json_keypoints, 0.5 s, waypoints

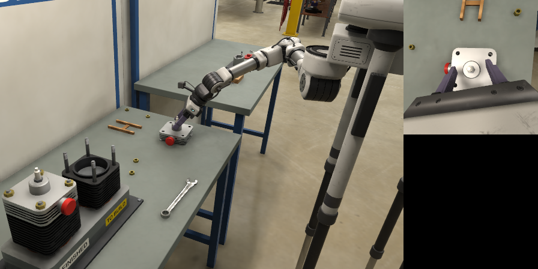R 739 -31 69, 54 19 -82, 33 -94 0, 66. Base. Camera 241 1099 695, 28 -83 -48, -93 -36 8
{"arm": {"points": [673.4, -53.8, 167.4, 724.4, 9.9, 69.6, 752.8, -70.9, 69.3]}, "base": [0.0, 0.0, 0.000]}

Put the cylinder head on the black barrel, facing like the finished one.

{"arm": {"points": [673.3, -53.5, 156.7, 724.4, 10.1, 58.9, 752.8, -70.8, 58.6]}}
